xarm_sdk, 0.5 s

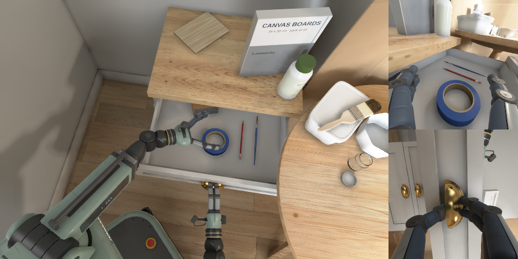R 534 53 23, 60 80 1, -1 -1 100, 11, tips 0 -11 143, 12 17 146, -12 16 144. L 651 224 96, 92 -35 -19, -34 -94 8, 126, tips 0 75 145, 12 -74 147, -12 -74 147. Camera 344 -28 1006, 26 29 -92, 80 -60 4
right.set_servo_cartesian([534.1, 53.0, 23.4, 89.2, 0.0, 143.2])
right.set_gripper_position(73)
right.move_thumb(0.0, -11.1, 143.2)
right.move_index(11.5, 17.2, 146.4)
right.move_middle(-11.5, 16.5, 143.9)
left.set_servo_cartesian([650.6, 223.8, 95.9, 157.0, -78.3, 2.4])
left.set_gripper_position(850)
left.move_thumb(0.0, 75.1, 145.5)
left.move_index(11.5, -74.1, 146.5)
left.move_middle(-11.5, -74.1, 146.5)

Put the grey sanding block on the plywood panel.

right.set_servo_cartesian([533.6, 52.8, 22.7, 90.0, 0.1, 144.0])
right.set_gripper_position(0)
right.move_thumb(0.0, 7.9, 132.3)
right.move_index(11.5, -3.8, 136.4)
right.move_middle(-11.5, 4.5, 142.9)
left.set_servo_cartesian([691.5, 205.4, 85.0, 171.0, -72.0, 16.3])
left.move_thumb(0.0, 75.2, 145.4)
